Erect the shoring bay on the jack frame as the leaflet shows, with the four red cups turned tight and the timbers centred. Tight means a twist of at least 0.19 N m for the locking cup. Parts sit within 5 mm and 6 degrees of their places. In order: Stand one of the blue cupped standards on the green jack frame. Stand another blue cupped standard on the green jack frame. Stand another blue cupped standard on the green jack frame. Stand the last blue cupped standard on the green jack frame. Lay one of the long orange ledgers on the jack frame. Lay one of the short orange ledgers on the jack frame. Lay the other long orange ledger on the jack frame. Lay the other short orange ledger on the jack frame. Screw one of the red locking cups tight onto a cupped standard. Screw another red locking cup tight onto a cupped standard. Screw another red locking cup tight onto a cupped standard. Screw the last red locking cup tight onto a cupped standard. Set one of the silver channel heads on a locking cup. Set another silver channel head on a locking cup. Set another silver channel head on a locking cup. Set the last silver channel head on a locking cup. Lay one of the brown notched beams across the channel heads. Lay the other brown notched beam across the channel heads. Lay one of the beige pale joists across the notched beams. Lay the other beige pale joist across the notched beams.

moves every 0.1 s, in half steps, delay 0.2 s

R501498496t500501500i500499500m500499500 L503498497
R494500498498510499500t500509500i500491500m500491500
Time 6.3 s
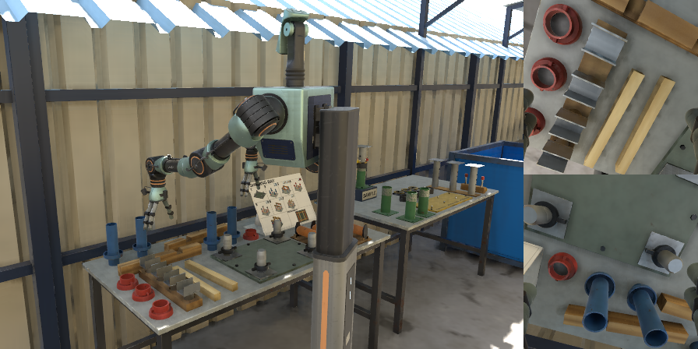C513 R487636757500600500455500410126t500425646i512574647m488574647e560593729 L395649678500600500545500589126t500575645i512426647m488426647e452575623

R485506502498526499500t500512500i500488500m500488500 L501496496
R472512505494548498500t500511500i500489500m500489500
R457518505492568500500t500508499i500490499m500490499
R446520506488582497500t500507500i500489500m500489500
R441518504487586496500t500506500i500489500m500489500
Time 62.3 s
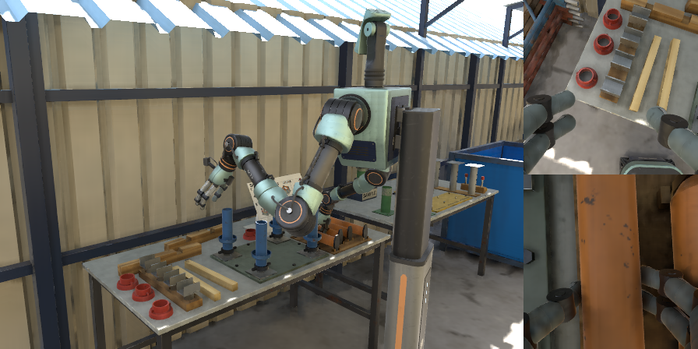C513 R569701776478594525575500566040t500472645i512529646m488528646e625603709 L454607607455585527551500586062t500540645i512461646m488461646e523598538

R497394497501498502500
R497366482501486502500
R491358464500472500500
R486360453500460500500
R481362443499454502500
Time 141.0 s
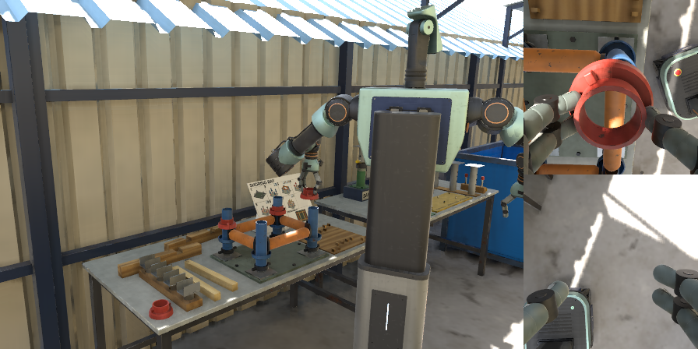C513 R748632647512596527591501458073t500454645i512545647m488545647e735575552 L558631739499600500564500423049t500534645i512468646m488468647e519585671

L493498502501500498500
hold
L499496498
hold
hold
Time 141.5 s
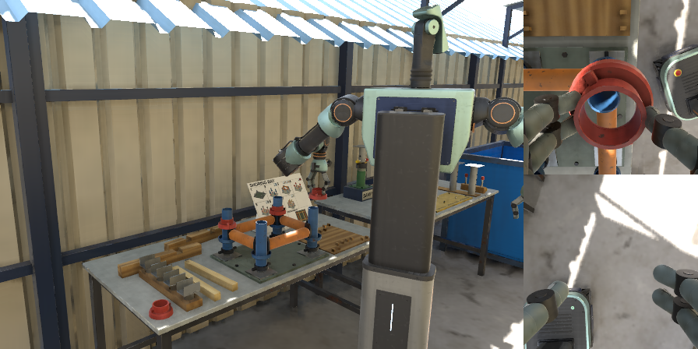C513 R751631643513596526589500455073t500454645i512545647m488545647e737576547 L565631741500600500561500421049t500534645i512468646m488468647e525585673

hold
hold
hold
hold
L485504496500496500500
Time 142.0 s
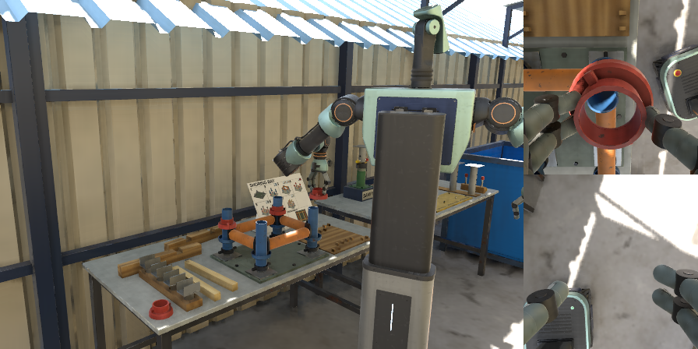C513 R752631642513596526589500455073t500454645i512545647m488545647e737576547 L565631740500600500561500421049t500534645i512468646m488468647e525585672

L471516492500492500500
L471536492500492500500
L479552492500494500500
L489556495
L497548497
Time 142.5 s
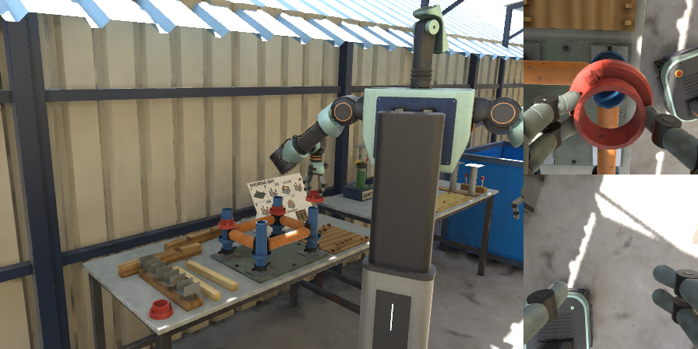C513 R752631642513596526589500455073t500454645i512545647m488545647e737576547 L561636740500600500565500424049t500534645i512468646m488468647e522583670

L501544498
L501540498
L499542498502498501500
L499546498
L499550498
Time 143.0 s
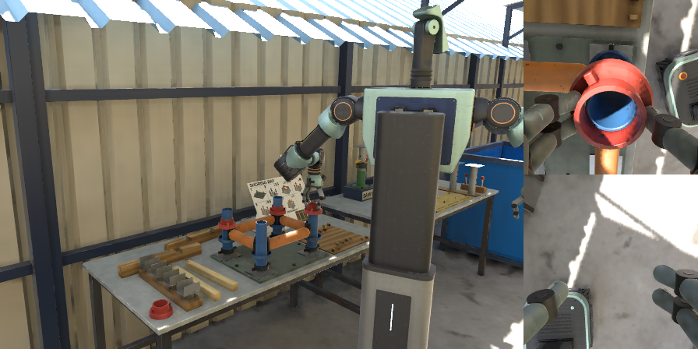C513 R752631642513596526589500455073t500454645i512545647m488545647e737576548 L560650739500600499566499424049t500534645i512468646m488468647e526589667

L499550498
L499542498
L499530498
L497518497
hold
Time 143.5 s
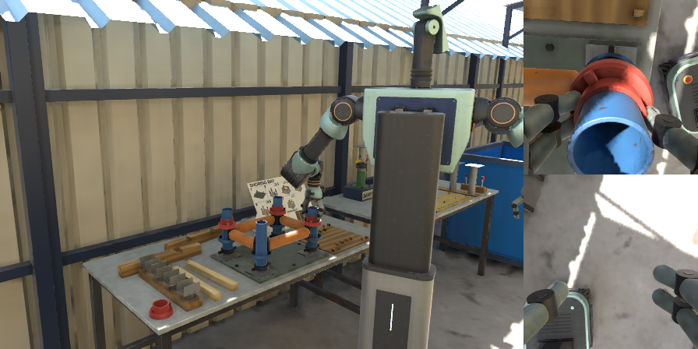C513 R752631642513596526589500455073t500454645i512545647m488545647e737576547 L560663739500600500566500425049t500534645i512468646m488468646e533595665

hold
hold
L497516497498516499500
L497516497498536499500
L496518499498564499500
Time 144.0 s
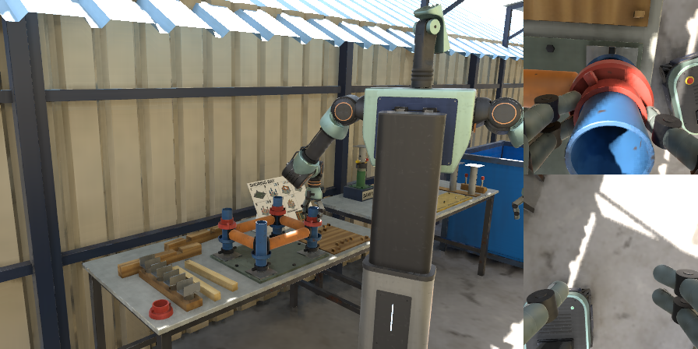C513 R752631642513595527589500455073t500454645i512545647m488545647e737576548 L560664739500600501566501425049t500534645i512468646m488468646e533595665

L496518499498590499500
L497518497498602499500
L497518497498604499500
L497518497498606499500
L497518497498604499500
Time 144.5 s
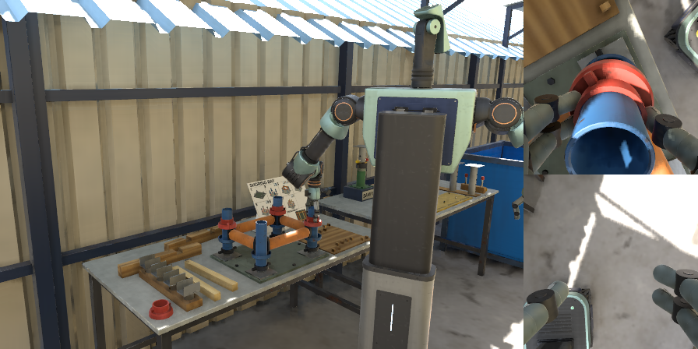C513 R752631642513595527589500455073t500454645i512545647m488545647e737576548 L560664739500600501509501400049t500534645i512468646m488468646e534595665

L497520497498606499500
L497520497498604499500
L497520497498604499500
L497520497498606499500
L497520497498606501500
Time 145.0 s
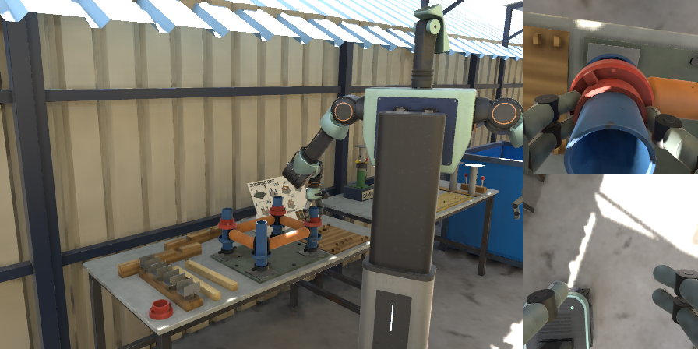C513 R752631642513595527589500455073t500454645i512545647m488545647e737576548 L560664739500600501423500436049t500534645i512468646m488468646e534595665

L497522497498602501500
L497522497498604499500
L497522497498604499500
L497522497498586501500
L497522497498572501500
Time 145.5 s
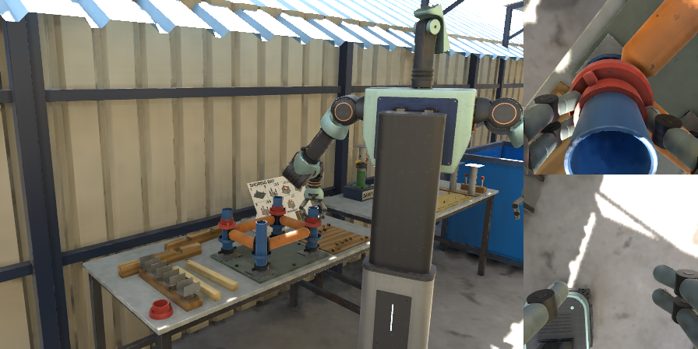C513 R752631642513595527589500455073t500454645i512545647m488545647e737576548 L560664739500600501404500528049t500534645i512468646m488468646e534595665

L497524497498556501500
L497524497498540499500
L497522497498522499500
hold
hold
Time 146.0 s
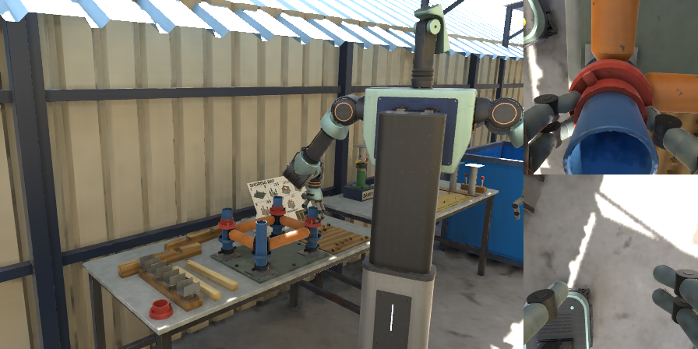C513 R752631642513595527589500455073t500454645i512545647m488545647e737576548 L560665739500600500436500577049t500534645i512468646m488468646e535596666

L497524497t500477493i500518496m500518496
L497522497t500492498i500506499m500506499
Lt500501500i500499500m500499500
L497520497t500502500i500498500m500498500
Lt500503500i500496501m500496501
L495512496t500503500i500495501m500495501
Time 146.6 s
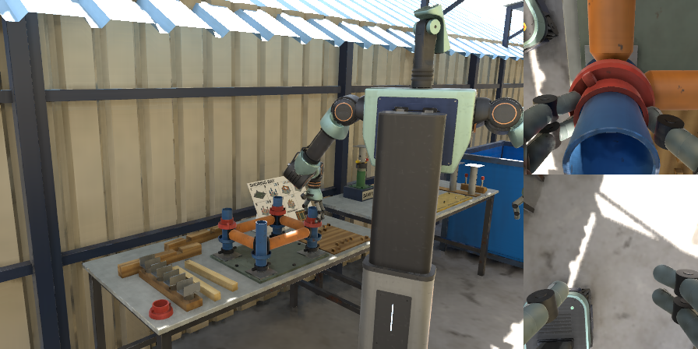C513 R752631642513595527589500455073t500454645i512545647m488545647e737576548 L560665739500600500438500579051t500536645i512467645m488468645e535596666

L495490496t500511501i500486502m500485502
L495460496t500512501i500483502m500482502
L497416497502500501500t500507501i500489501m500488501
L496390493i500497500m500497500
L492398492500498500500t500499500i500502500
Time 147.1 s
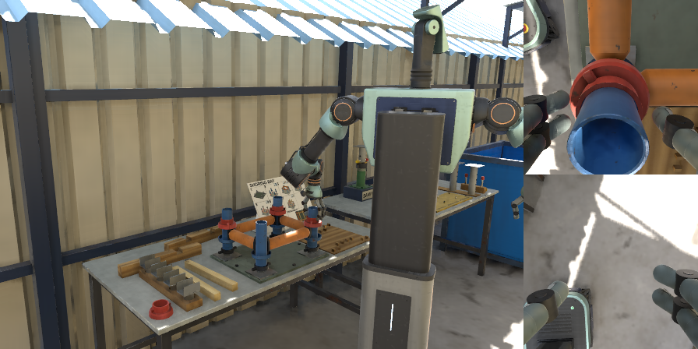C513 R752631643513596526589500455073t500454645i512545647m488545647e737576548 L560660740500600499439501579076t500547646i512454647m488454647e532594666

L490428491m500502500
L493462494
hold
hold
hold
